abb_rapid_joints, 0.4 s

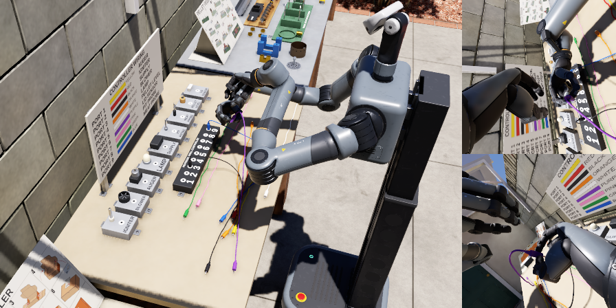R joints 23 18 -12 87 111 -69 6, 532 14 218, -56 83 -6, 81 56 16, 0, tips 16 34 107, 25 56 110, 6 45 64, -14 43 56. L joints 59 43 -57 129 28 -89 19, 535 9 313, 50 36 -79, -59 81 0, 26, tips 17 -26 124, 25 -68 124, 6 -68 125, -13 -40 66. Torso joints 743. Base. Camera 111 1420 1361, 21 -72 -66, -95 -31 3
T_ROB_R: MoveAbsJ [23.0,18.4,-12.1,87.4,110.9,-69.4,6.0], vmax, fine, tool0;
T_ROB_R: g_MoveTo 0.0;
T_ROB_R: Set_thumb [16.4,34.2,107.4];
T_ROB_R: Set_index [24.7,55.6,109.7];
T_ROB_R: Set_middle [5.6,45.2,63.8];
T_ROB_R: Set_ring [-13.6,42.8,56.4];
T_ROB_L: MoveAbsJ [59.3,42.9,-56.9,129.3,28.1,-88.8,18.8], vmax, fine, tool0;
T_ROB_L: g_MoveTo 25.7;
T_ROB_L: Set_thumb [16.6,-25.7,123.5];
T_ROB_L: Set_index [25.4,-67.8,124.4];
T_ROB_L: Set_middle [5.6,-68.1,124.6];
T_ROB_L: Set_ring [-13.1,-40.1,66.3];
Set_torso [742.8];
Set_base [0.0,0.0,0.0];

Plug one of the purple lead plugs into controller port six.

T_ROB_R: MoveAbsJ [27.8,13.8,-9.7,76.5,115.9,-74.7,-0.6], vmax, fine, tool0;
T_ROB_R: Set_thumb [19.0,44.5,103.0];
T_ROB_R: Set_index [23.7,44.8,103.2];
T_ROB_R: Set_middle [5.6,45.2,63.7];
T_ROB_R: Set_ring [-13.5,43.2,56.9];
T_ROB_L: MoveAbsJ [59.3,42.8,-56.9,129.2,28.1,-88.8,18.8], vmax, fine, tool0;
T_ROB_L: g_MoveTo 25.9;
T_ROB_L: Set_thumb [16.5,-25.1,123.6];
T_ROB_L: Set_index [25.1,-68.1,124.9];
T_ROB_L: Set_ring [-13.3,-40.0,66.4];
